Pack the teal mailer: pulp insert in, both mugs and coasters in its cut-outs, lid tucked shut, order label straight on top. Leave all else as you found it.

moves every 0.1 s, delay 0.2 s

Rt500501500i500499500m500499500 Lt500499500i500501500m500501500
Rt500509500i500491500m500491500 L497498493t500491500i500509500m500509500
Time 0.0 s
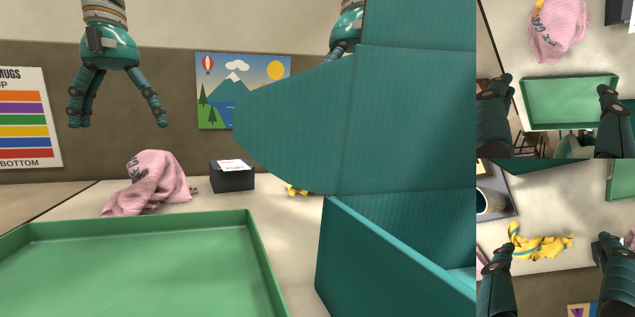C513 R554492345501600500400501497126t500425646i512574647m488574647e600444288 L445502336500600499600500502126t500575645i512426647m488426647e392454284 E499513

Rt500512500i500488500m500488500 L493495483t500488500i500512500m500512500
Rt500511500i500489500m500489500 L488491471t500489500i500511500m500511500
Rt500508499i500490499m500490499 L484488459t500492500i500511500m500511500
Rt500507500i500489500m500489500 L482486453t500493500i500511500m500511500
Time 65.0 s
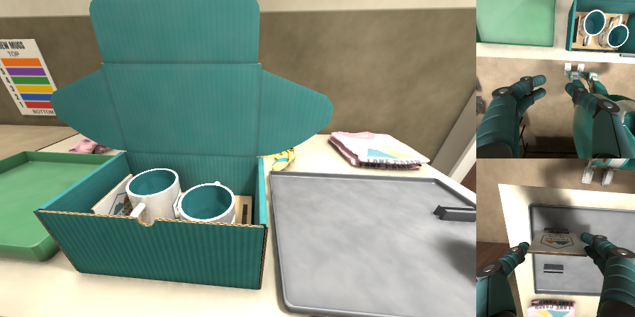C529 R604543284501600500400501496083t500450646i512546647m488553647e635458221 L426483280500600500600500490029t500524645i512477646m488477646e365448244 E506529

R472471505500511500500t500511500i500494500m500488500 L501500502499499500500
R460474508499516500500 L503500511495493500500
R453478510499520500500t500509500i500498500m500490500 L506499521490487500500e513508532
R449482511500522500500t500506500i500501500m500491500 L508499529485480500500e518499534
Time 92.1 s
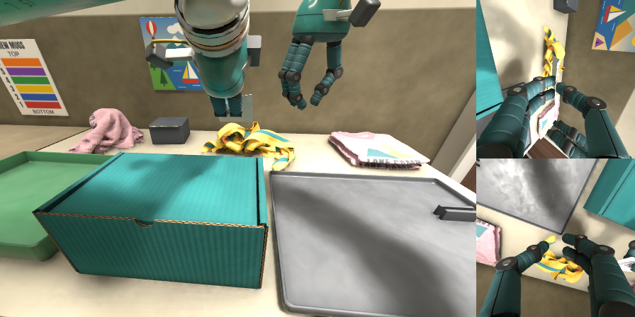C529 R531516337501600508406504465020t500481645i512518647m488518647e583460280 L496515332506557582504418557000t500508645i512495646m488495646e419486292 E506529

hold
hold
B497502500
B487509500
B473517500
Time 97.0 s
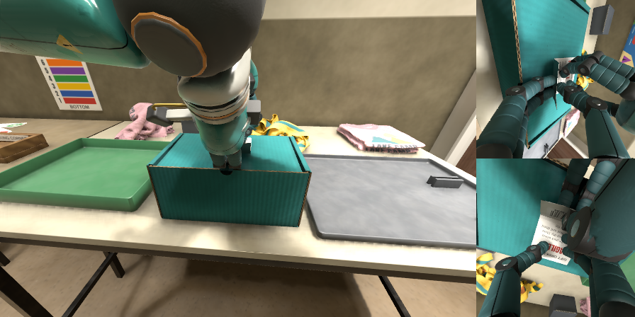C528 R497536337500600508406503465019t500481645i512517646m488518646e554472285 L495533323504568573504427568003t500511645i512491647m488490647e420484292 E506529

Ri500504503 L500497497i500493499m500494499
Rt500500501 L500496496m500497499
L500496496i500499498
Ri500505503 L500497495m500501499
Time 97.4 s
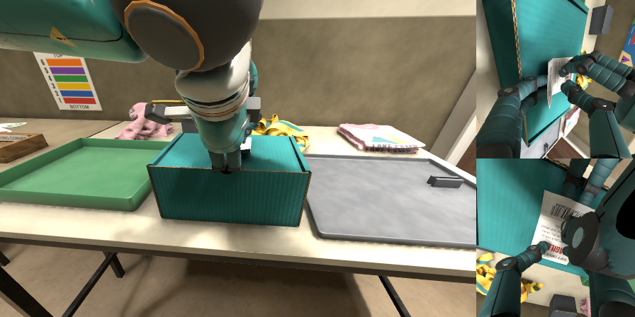C528 R497535337501600507406503465019t500481645i512517646m488518647e554471285 L495532322504568573504427568020t500517645i512481648m488480647e420484292 E506529

L500497495i500502498m500502499
L500497495i500502498m500503499
Ri500506503 L500497496i500503499m500504499
L500497496m500504500e502494502
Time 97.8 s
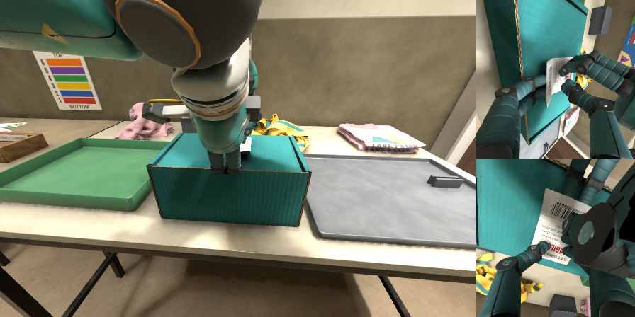C528 R497535337501600507406503465019t500481646i512517646m488518647e554471285 L495532321504568574503426568020t500517645i512480647m488480646e420484292 E506529

L500497496i500503499m500504500e503491503
Ri500507503 Le502493502
Li500502500
Li500501501m500503498
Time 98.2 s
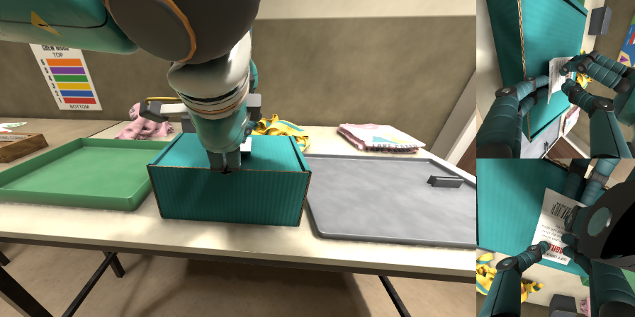C528 R497535337501600507406503465019t500481646i512517646m488518647e554471285 L495531320504568574503426568018t500517645i512482646m488482647e420482293 E506529

Ri500507504 Li500500501
R501511500 L500499499m500500499
R501508501 L499497492m500499501e503492502
R501504505500499500500t500499500i500508503 L497494485m500498501e503485503
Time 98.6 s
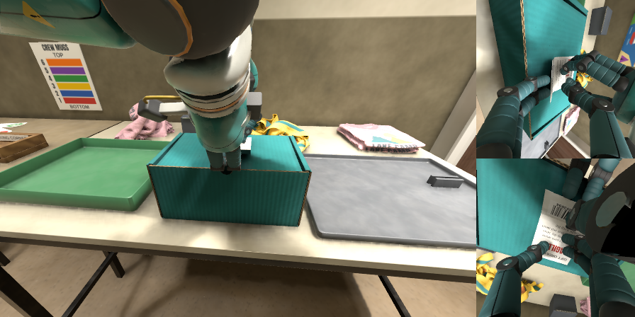C528 R497535337501600508406503465019t500481646i512517646m488518647e554471285 L495531319504568573504427568016t500517645i512483646m488485646e421481293 E506529

R502504514 L486491487e491485500
R503504523i500508503 L474490494e475487495
R502504525504501499500 L461491505e459486488
R502504523506501499500t500501500i500504502 L453491513t500505500i500496500m500495500e447482481
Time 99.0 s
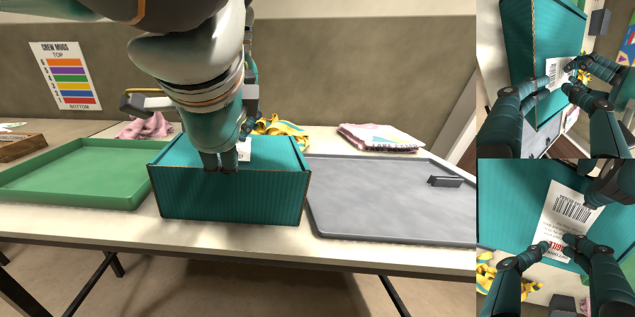C528 R498535341500600507407502464022t500480646i512520647m488518647e549471285 L491527314504568573504426568017t500517645i512483646m488484646e416475293 E506529

R501505508502500499500 L451492518499501500500t500513500i500487500m500487500e443480474
R501507492498500500500i500502501 L452492521500503500500t500521500i500480500m500479500e444479469
R499507478497500500500i500500501 L453491522500504500500i500483500e448479464
R500507470 L454490522500504501500i500489500e454479461
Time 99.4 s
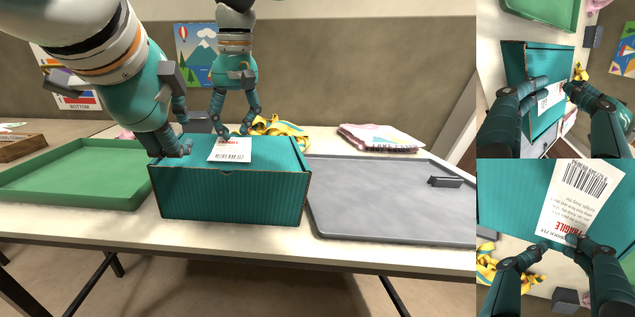C529 R498534346500600510407504465022t500481646i512522648m488518647e548471285 L471523320505568573504427568032t500525646i512476647m488476647e393467282 E506529

R500506467i500501501 L456489523500504500500e462479460
R499505467i500502501 L459492521500504500500e469482463
R498505470i500503501 L468495516500503500500
R499505475 L479497511500502500500
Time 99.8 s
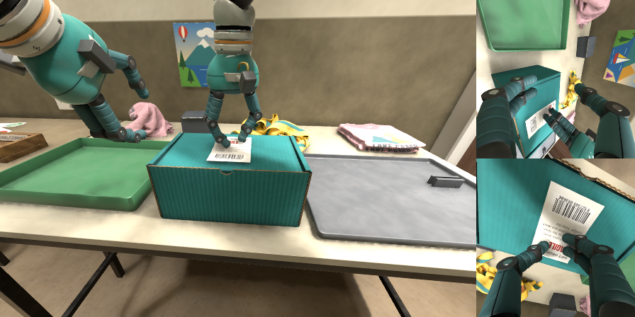C529 R497535334500600508407503465020t500481646i512518647m488518647e558471285 L452519329509568573508427567059t500539645i512463647m488462647e375458266 E506529

R500504482 L490498506
R500502488
R501494493i500505501
R503484497t500496500i500508501m500503500
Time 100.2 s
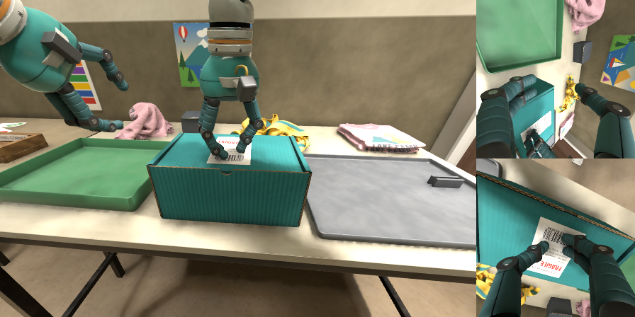C529 R496536325500600508407503465019t500481646i512517647m488518647e562472284 L444517333511568573510426567060t500539645i512462647m488462646e372456261 E506529

R510473499t500488499i500512499m500512500e510481500
R519469498t500480500i500517499m500520500
R532471498m500517500
R540475498t500490500
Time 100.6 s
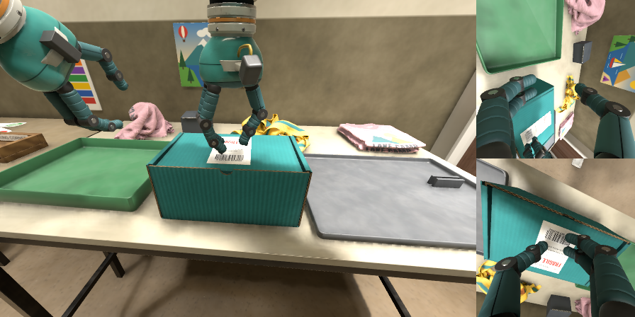C529 R500527324500600508407503465034t500474646i512527647m488524647e567465284 L444517333511568573510426567060t500539645i512462647m488462646e372456261 E506529

R545478498 L500501500
R545479498i500501500
R543480498
R538482498500500499500e528488487
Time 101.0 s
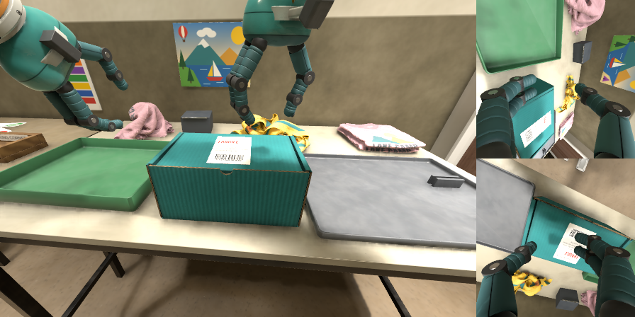C529 R517516323500600508406503465060t500461646i512538647m488538647e584460280 L444517333511568573510426567060t500539645i512462647m488462646e372456261 E506529

R528487499e520490489
R518491499
R508496500
R503499500
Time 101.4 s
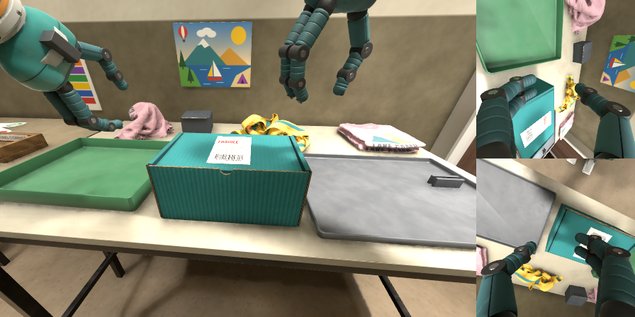C529 R532508322500600508406503465060t500461646i512538647m488538647e593456275 L444517333511568573510426567060t500539645i512462647m488462646e372456261 E506529

hold
hold
hold
hold
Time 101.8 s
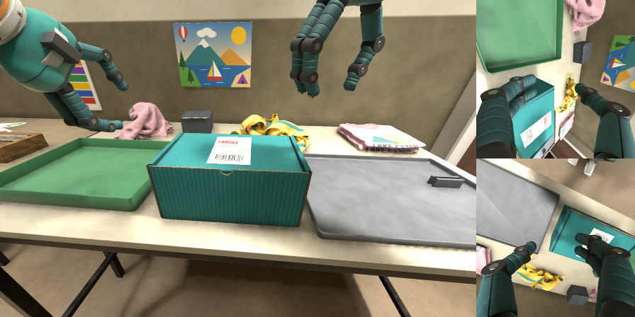C529 R533508322501600508406503465060t500461646i512538647m488538647e594456275 L444517333511568573510427567060t500539645i512462647m488462646e372456261 E506529

hold
hold
hold
hold
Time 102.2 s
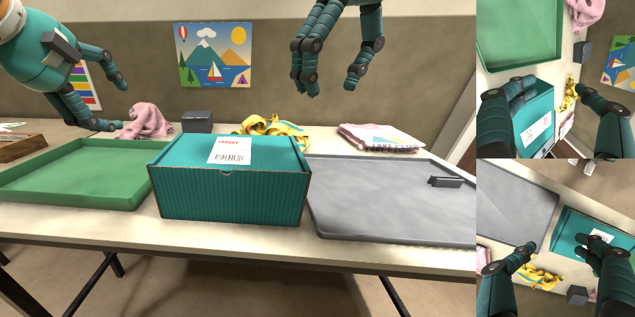C529 R533508322501600508406504465060t500461646i512538647m488538647e594456275 L444517333511568573510427567060t500539645i512462647m488462646e372456261 E506529

hold
hold
hold
hold
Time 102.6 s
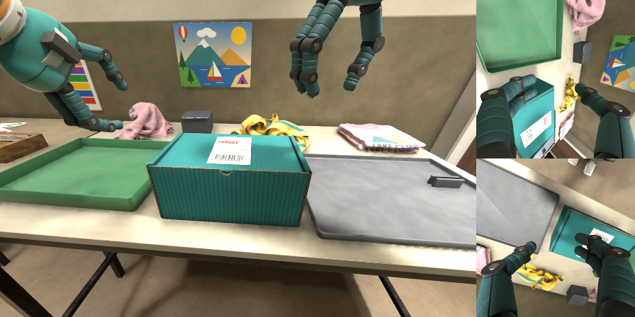C529 R533508322501600508406504465060t500461646i512538647m488538647e594456275 L444517333511568573510427567060t500539645i512462647m488462646e372456261 E506529

done
